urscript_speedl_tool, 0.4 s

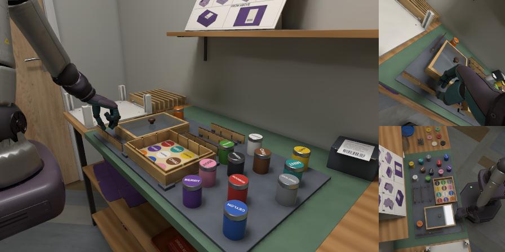R -308 321 815, 0 100 -1, 76 0 65, 12, tips 15 33 124, 23 60 125, 6 60 125, -10 40 66, -21 39 60. Base. Camera 394, 0 37 93, 100 1 0

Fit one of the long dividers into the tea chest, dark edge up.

speedl(in_tool([0.000, -0.001, 0.001, 0.00, 0.00, 0.00]), a=5)
rq_move(224)
set_thumb([0.000, 0.000, 0.000])
set_index([0.000, 0.000, 0.000])
set_middle([0.000, 0.000, 0.000])
set_ring([0.000, 0.000, 0.000])
set_little([0.000, 0.000, 0.000])
set_base([0.000, 0.000, 0.000])
